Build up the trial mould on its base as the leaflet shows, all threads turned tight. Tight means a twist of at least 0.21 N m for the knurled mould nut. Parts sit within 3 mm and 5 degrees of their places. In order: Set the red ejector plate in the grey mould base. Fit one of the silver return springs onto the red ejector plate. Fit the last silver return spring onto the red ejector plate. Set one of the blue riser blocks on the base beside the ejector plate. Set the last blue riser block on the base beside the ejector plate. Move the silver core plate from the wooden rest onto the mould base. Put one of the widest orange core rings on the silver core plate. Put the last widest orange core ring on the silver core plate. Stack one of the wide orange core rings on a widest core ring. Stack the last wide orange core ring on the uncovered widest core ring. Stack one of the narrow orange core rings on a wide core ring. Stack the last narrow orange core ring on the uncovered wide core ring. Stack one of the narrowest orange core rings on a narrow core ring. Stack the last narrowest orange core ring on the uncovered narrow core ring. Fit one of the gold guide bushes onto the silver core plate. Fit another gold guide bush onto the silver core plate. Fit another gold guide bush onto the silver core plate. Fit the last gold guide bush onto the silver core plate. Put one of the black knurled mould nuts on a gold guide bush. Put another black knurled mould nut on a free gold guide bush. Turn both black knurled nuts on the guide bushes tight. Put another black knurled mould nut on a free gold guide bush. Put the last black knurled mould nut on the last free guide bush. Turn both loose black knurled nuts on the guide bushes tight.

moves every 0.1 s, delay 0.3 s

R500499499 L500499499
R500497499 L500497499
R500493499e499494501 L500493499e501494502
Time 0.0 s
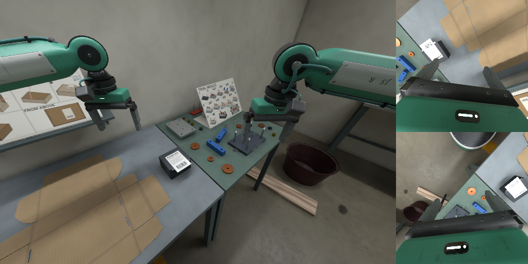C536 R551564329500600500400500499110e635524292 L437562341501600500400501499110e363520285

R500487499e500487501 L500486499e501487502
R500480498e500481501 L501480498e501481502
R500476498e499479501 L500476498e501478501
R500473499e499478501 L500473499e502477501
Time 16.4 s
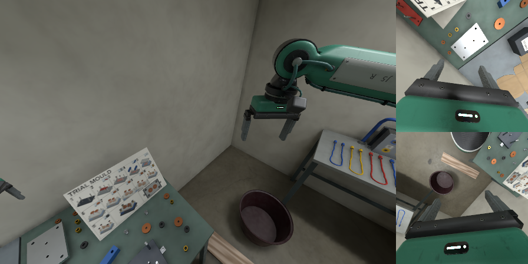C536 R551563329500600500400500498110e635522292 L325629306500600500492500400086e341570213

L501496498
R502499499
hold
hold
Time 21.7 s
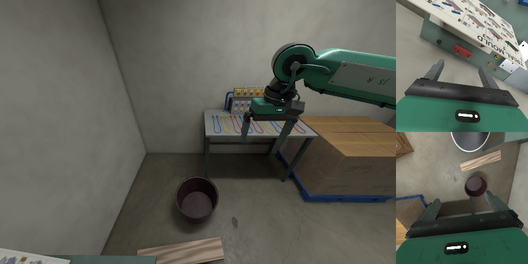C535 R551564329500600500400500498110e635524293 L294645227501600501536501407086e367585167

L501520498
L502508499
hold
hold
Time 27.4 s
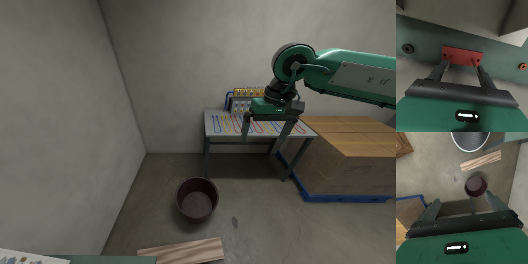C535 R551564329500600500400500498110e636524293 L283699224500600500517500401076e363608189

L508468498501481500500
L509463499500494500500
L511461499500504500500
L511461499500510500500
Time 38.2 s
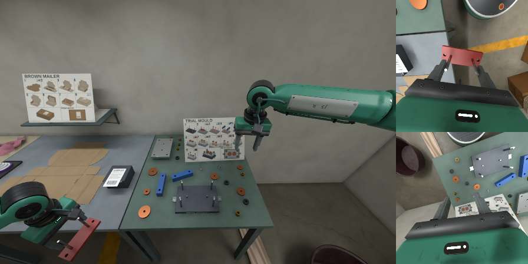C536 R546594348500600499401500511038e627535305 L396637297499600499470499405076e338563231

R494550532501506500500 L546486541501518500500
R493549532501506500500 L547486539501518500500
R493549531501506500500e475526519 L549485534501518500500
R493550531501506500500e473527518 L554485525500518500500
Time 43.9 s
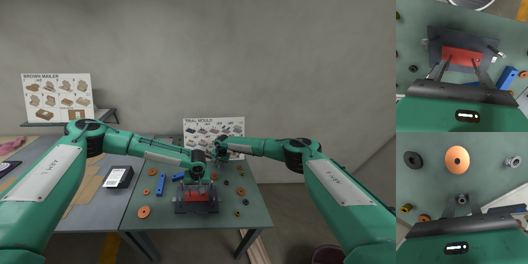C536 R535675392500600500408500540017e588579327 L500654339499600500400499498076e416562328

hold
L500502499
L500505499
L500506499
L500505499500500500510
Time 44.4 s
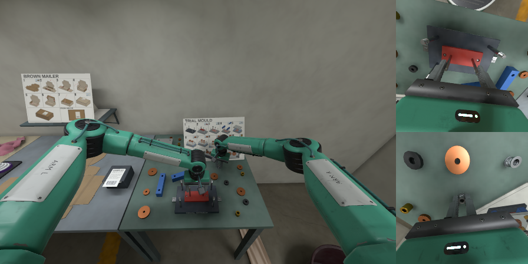C536 R535675392500600500408500540017e588579327 L500655339499600500400499498076e416562328

L500502499500500500508
hold
hold
L499498499
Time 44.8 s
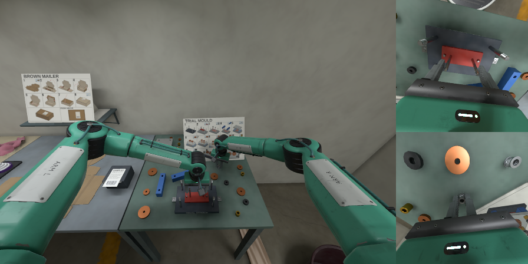C536 R535675392500600500408500540017e588580327 L500657340499600500400499498084e416564328

L499493499e499495500
R499497499 L500485499e498489500
R499491499 L500471499e496484500
R499483498 L497460499
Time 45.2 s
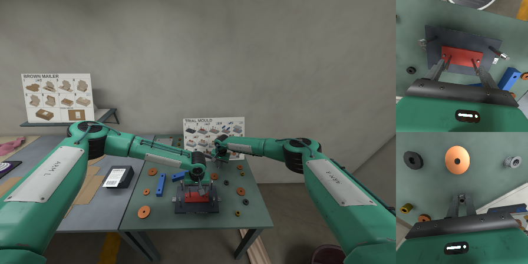C536 R535675392500600500408500540017e588580327 L500656339499600500400499498084e416563328

R498469494500502500500 L482460499
R494457488500504500500 L466468498e464478488
R487452476500507500500 L452483498e455485483
R480457463500510500500 L445497497e452496480
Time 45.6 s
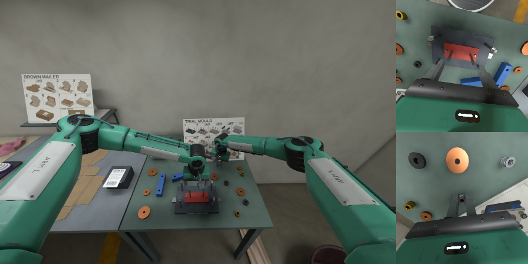C536 R534669391500600500409500541017e590576327 L497643339499600500400499498084e410555327

R476466455500512500500 L442503498e449501476
R474473450499514500500 L441505498e451502473
R473478447499515500500 L442505497499500500500e453502470
R473477448499515500500 L443504498e456501468
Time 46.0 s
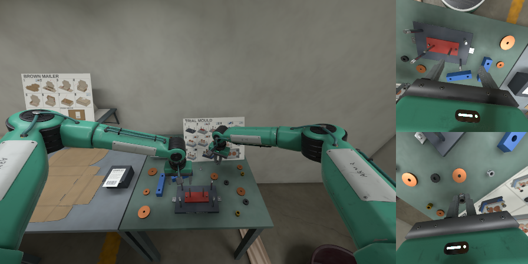C536 R527650378500600501415499553017e598563326 L475639339500600500400500498084e390551318

R473478447499515500500 L447504498500500500500e461502468
R473480448500515500500 L455503498e471502473
R476492454500513500500 L469502498
R481506463499510501500 L481500499
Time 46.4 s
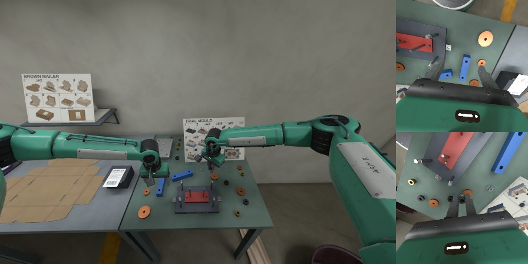C536 R516640356500600501429500571017e599555326 L450641339500600500400500498084e371551304

R491515479499506501500 L492500500
R498515492
R500509498
hold
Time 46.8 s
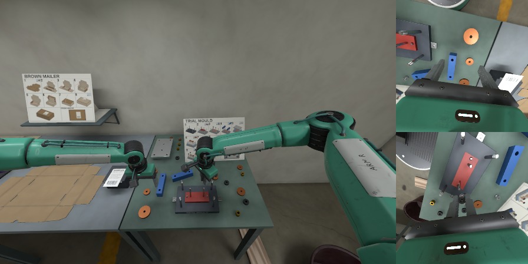C536 R508641341500600500441500580017e595555327 L440642339500600500400500498084e364552298

hold
R501499498
hold
hold
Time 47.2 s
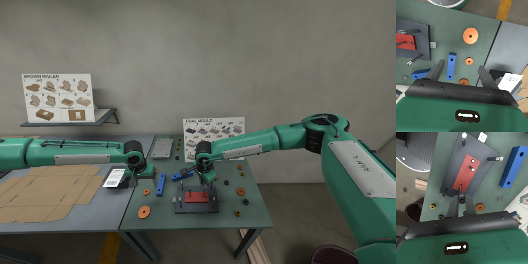C536 R507644340500600500441500581017e594557327 L440642339500600500400500498084e364552298

R502499500 L502499499
hold
R502500499 L502499499
hold
hold
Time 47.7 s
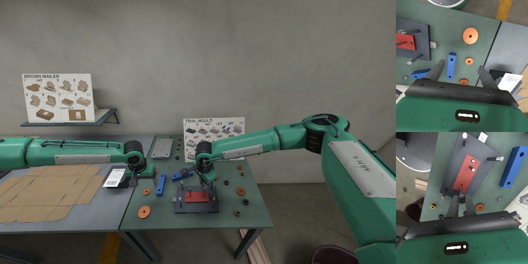C536 R508644340500600500441500581017e594557327 L440642339500600500400500498084e364552298

hold
R501503498
R501506497
R501507497
R501506498
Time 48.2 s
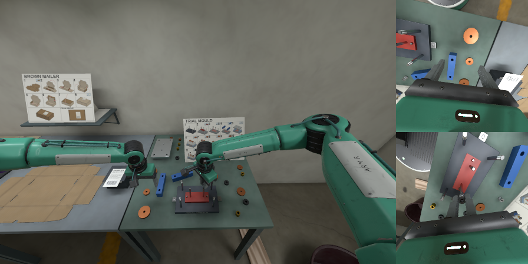C536 R508644340500600500441500581017e594557327 L441642339500600500400500498084e365552298

R501507499
R501507499
R500505499
hold
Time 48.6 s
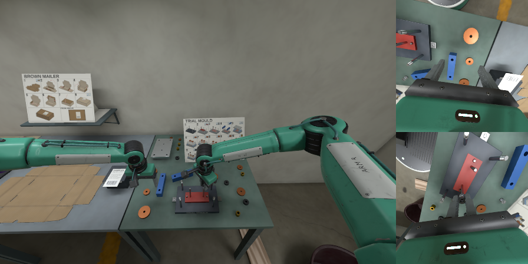C536 R508647340500600500441500581017e594559327 L441642339500600500400500498084e365552298

R501499499
hold
hold
hold
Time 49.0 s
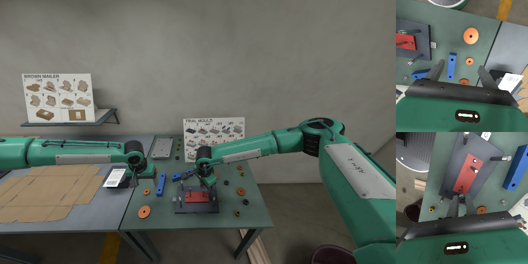C536 R508649340500600500441500581017e594560328 L441642339500600500400500498084e365552298

R501506499
R501514499
R500523499e493511502
R500528499e494515501
R501529499e493517501
R501526499e495518500
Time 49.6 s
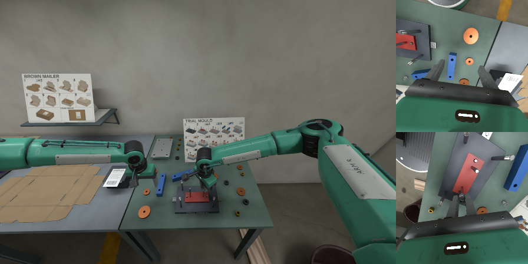C536 R508653340500600500441500581017e592563328 L441642339500600500400500498084e364552298

R501519499e496514500
R501509499500500500510
R501503499500500500509
hold
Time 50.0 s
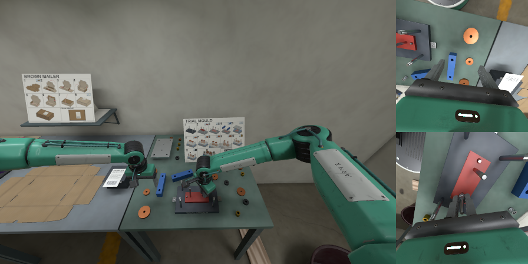C536 R508666340500600500441500581017e590570328 L441642339500600500400500498084e365552298

hold
R500498499
R500493499
R501485499
R501471499
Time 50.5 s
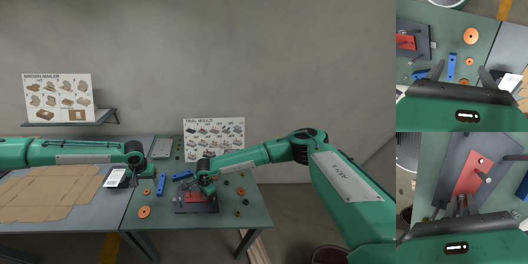C536 R508667340500600500441500581026e590570328 L441642339500600500400500498084e365552298

R501458499
R501449500
R500447504500500500508
R499461521
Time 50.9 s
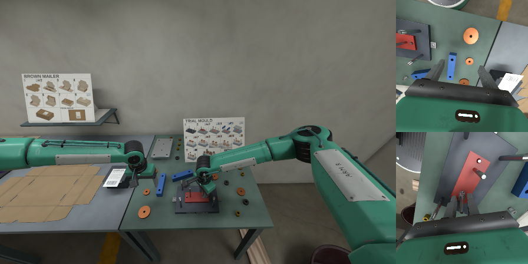C536 R508658340500600500441500581026e592564328 L441642339500600500400500498084e365552298

R499481539
R499501551e484505505
R498512555e480512506
R498516555e476515507
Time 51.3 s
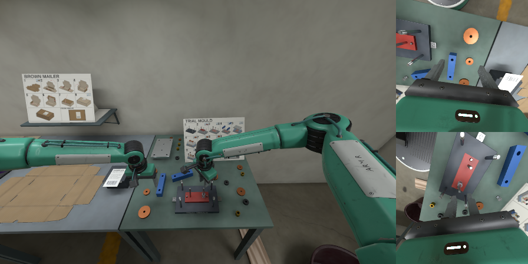C536 R507640346500600500441500581026e593556328 L441642339500600500400500498084e364552299

R498517554e473519506 Le501503501
R498519553
R499523549
R500532534
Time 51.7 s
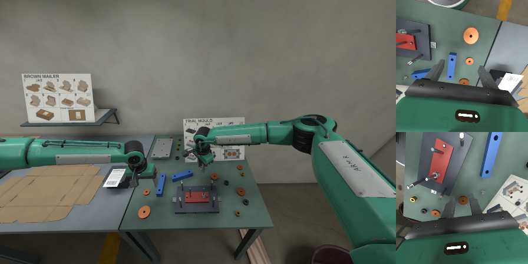C536 R506645370500600499441501581034e584561330 L441642339500600500400500498084e364552298

R500538517
R501532506
R501520501
R501509499
